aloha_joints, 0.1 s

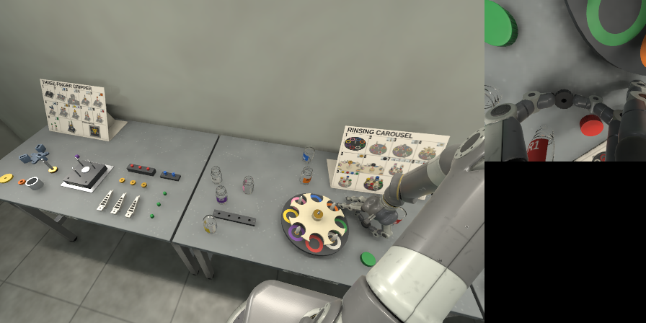R joints 32 44 6 108 -13 31 -76, 528 -224 16, 2 3 -100, 70 71 4, 29, tips 0 -29 157, 30 116 164, 0 23 159, -30 118 163. Torso joints 747. Base. Camera 17 176 855, 64 17 -75, 25 -97 0
[0.553, 0.774, 0.109, 1.889, -0.233, 0.547, -1.323, 0.19, 0.000, -0.029, 0.157, 0.030, 0.116, 0.164, 0.000, 0.023, 0.159, -0.030, 0.118, 0.163, 0.747, 0.000, 0.000, 0.000]

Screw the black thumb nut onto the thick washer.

[0.571, 0.675, 0.137, 1.915, -0.262, 0.636, -1.386, 0.09, 0.000, -0.024, 0.156, 0.030, 0.110, 0.169, 0.000, 0.015, 0.157, -0.030, 0.110, 0.169, 0.747, 0.000, 0.000, 0.000]
